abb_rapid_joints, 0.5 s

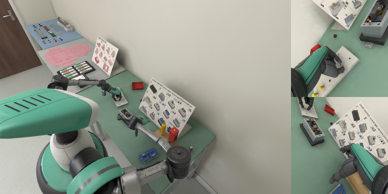R joints 87 23 -105 114 -139 63 -103, 395 72 134, 0 0 -100, 88 48 0, 96, tips 15 -12 123, 21 106 124, 4 106 125, -13 107 122, -28 104 102. L joints 67 76 -97 73 132 -32 -62, 468 483 34, 0 1 -100, -87 50 0, 5, tips 15 -32 124, 16 -61 126, 7 -43 74, -10 -40 65, -21 -39 59. Torso joints 370. Base. Camera 26 -442 1036, 45 55 -70, 77 -64 -1
T_ROB_R: MoveAbsJ [86.5,23.3,-105.4,113.9,-138.8,63.3,-102.5], vmax, fine, tool0;
T_ROB_R: g_MoveTo 96.0;
T_ROB_R: Set_thumb [14.9,-12.1,123.0];
T_ROB_R: Set_index [21.1,105.7,124.2];
T_ROB_R: Set_middle [4.0,106.3,125.3];
T_ROB_R: Set_ring [-12.5,106.7,121.6];
T_ROB_R: Set_little [-28.1,104.4,102.2];
T_ROB_L: MoveAbsJ [66.6,75.9,-97.0,72.6,131.8,-32.2,-61.8], vmax, fine, tool0;
T_ROB_L: g_MoveTo 5.1;
T_ROB_L: Set_thumb [15.4,-32.3,124.5];
T_ROB_L: Set_index [15.6,-61.3,125.8];
T_ROB_L: Set_middle [6.7,-43.5,73.7];
T_ROB_L: Set_ring [-10.0,-40.5,65.5];
T_ROB_L: Set_little [-21.3,-39.1,59.3];
Set_torso [369.7];
Set_base [0.0,0.0,0.0];

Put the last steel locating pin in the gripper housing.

T_ROB_R: Set_thumb [14.9,-12.0,123.1];
T_ROB_R: Set_index [21.1,105.6,124.3];
T_ROB_R: Set_ring [-12.6,106.7,121.6];
T_ROB_L: MoveAbsJ [66.6,75.9,-97.0,72.6,131.7,-32.2,-61.8], vmax, fine, tool0;
T_ROB_L: g_MoveTo 0.0;
T_ROB_L: Set_thumb [14.9,-39.3,124.5];
T_ROB_L: Set_index [16.3,-51.3,126.0];
T_ROB_L: Set_middle [6.6,-42.7,73.2];
T_ROB_L: Set_ring [-10.3,-40.7,65.0];
T_ROB_L: Set_little [-21.0,-39.1,58.6];
